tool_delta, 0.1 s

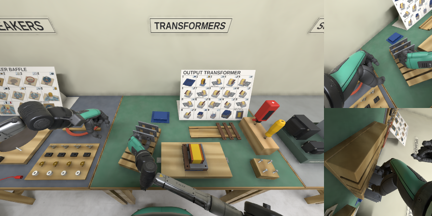R -95 531 328, 27 42 87, -96 0 29, 25, tips 15 19 124, 15 75 125, 6 43 74, -10 40 66, -21 39 59. L -245 415 296, 17 98 -4, -26 1 -97, 26, tips 15 -18 125, 15 -75 126, 6 -43 74, -10 -40 66, -22 -39 60. Base. Head 0 42. Camera 584, 0 70 72, 100 0 0

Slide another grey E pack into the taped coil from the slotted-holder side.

R498500505500500500501t500500500i500500500m500499500r500501500l500500500 L500500500500500500499t500500500i500500500m500500500r500500500l500500500 B500500500
